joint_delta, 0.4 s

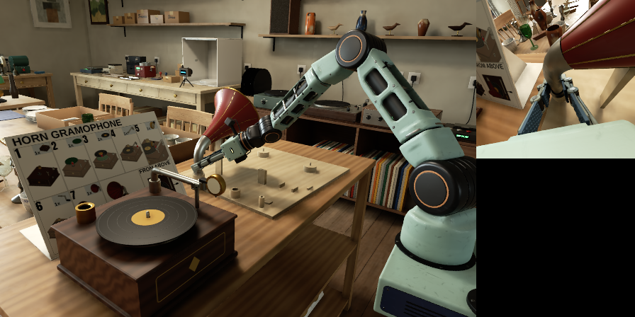R joints 30 44 16 97 -74 -25 -138, 753 -85 877, 80 28 -52, 33 -95 0, 26. Torso joints 250. Base. Camera 17 746 1291, 54 -78 -33, -82 -57 2

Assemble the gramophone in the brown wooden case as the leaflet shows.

R503476504500456506554475 B500500500
